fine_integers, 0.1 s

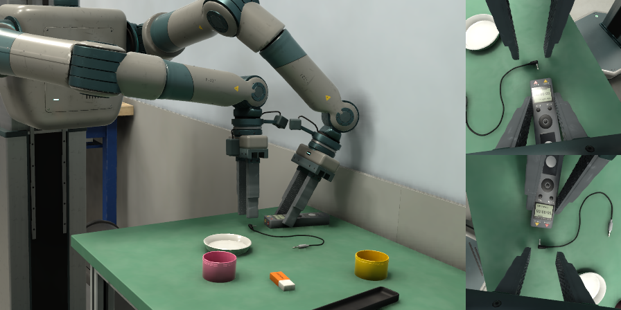R 592 160 41, 15 -6 -99, 92 -36 16, 46. L 619 249 19, -17 -43 -89, -93 36 0, 39. Base. Camera 1657 -797 465, -74 63 -21, 64 77 4
59192,16013,4117,24833,16907,1278,4583,61884,24908,1860,15362,-22470,3698,3918,0,0,0

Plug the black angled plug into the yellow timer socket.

59199,16036,3308,24210,17242,38,2082,61876,24899,1835,15358,-22464,3702,2927,-9,1,1
